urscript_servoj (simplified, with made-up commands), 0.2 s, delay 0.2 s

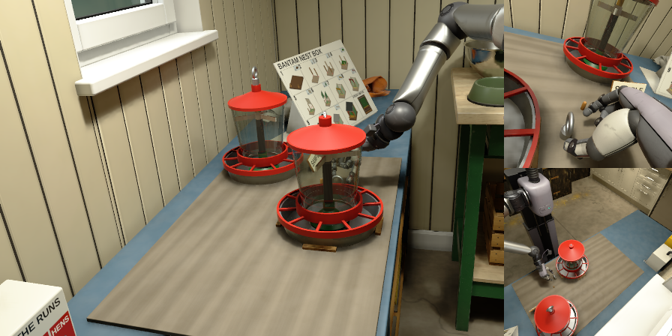R joints 96 67 41 125 5 52 -31, 453 -195 53, 30 39 -87, 80 -59 1, 26, tips 13 13 105, 13 65 106, 5 37 62, -8 34 55. Torso joints 819. Base. Camera 256 930 569, 33 -86 -39, -94 -32 -10
servoj([1.6723, 1.1728, 0.7158, 2.1744, 0.0823, 0.9056, -0.5393])
rq_move(174)
set_thumb([0.013, 0.013, 0.105])
set_index([0.013, 0.065, 0.106])
set_middle([0.005, 0.037, 0.062])
set_ring([-0.008, 0.034, 0.055])
set_torso([0.819])
set_base([0.000, 0.000, 0.0000])

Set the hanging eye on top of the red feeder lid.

servoj([1.5624, 1.0562, 0.7485, 2.0779, 0.0266, 0.9187, -0.4301])
rq_move(204)
set_thumb([0.013, 0.019, 0.105])
set_index([0.013, 0.056, 0.106])
set_base([0.000, 0.000, 0.0001])
